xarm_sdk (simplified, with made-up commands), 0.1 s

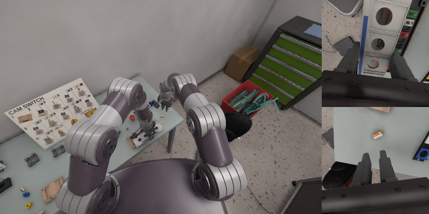R 549 -106 90, 1 0 -100, 57 82 0, 20. L 376 24 81, 0 -1 -100, 86 51 0, 58. Base. Camera 14 -10 898, 56 -7 -82, -12 -99 0
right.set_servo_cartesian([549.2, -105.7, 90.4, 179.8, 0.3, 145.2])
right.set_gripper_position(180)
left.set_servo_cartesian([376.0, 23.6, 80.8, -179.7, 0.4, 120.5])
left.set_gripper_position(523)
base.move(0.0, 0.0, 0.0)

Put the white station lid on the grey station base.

right.set_servo_cartesian([549.7, -105.4, 90.1, 179.9, 0.3, 145.2])
left.set_servo_cartesian([405.7, 42.0, 76.9, -180.0, 0.4, 120.6])
left.set_gripper_position(432)
